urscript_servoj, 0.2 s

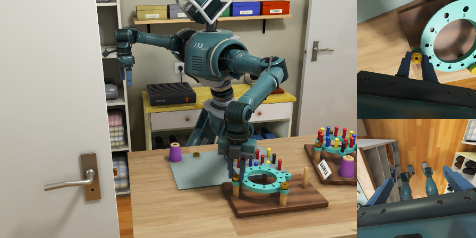R joints 102 27 -87 98 -78 97 -107, 437 -73 240, 0 0 -100, 0 -100 0, 110. L joints 14 95 -31 64 -78 77 -163, 308 700 99, 0 1 -100, -72 69 0, 24. Torso joints 412. Base. Camera 858 1546 673, -36 -86 -36, -92 40 -3
servoj([1.7829, 0.4669, -1.5180, 1.7149, -1.3601, 1.6880, -1.8756]) # right
rq_move(0) # right
servoj([0.2443, 1.6631, -0.5402, 1.1198, -1.3621, 1.3464, -2.8452]) # left
rq_move(200) # left
set_torso([0.412])
set_base([0.000, 0.000, 0.0000])

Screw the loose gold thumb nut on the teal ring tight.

servoj([1.7832, 0.4655, -1.5180, 1.7136, -1.3599, 1.6885, -1.8756]) # right
servoj([0.2446, 1.6602, -0.5427, 1.1188, -1.3630, 1.3430, -2.8926]) # left
rq_move(255) # left
set_base([0.000, 0.000, 0.0002])
